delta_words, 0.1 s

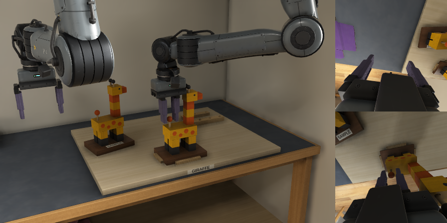R -2 373 1024, 1 100 0, 92 -1 40, 28. L -364 321 962, 0 100 0, 91 0 40, 94. Base. Camera 522, -1 33 95, 100 2 0

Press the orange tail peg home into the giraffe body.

R up 14 open 40 L right 0 B500500500
